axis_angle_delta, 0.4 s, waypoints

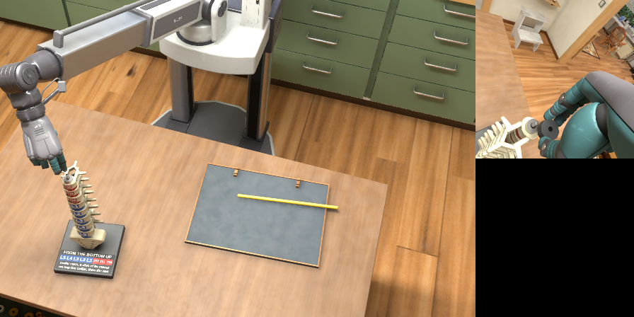R 851 -77 406, -2 1 -100, 73 68 -1, 21, tips 14 28 122, 24 63 123, 7 65 123, -8 29 64, -17 31 57. Base. Camera 1570 564 1615, -58 -15 -80, -29 96 3

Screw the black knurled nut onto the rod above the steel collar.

position: 0.0 1.0 -0.4; rotation: 0.74 0.67 0.00 0.8; gripper: 0.5; thumb: 0.1 1.0 -0.3; index: -0.1 -0.5 -0.1; middle: 0.0 -0.4 -0.1; ring: 0.0 -0.1 -0.1; little: 0.1 0.0 0.1
base: 0.0 0.0 0.0
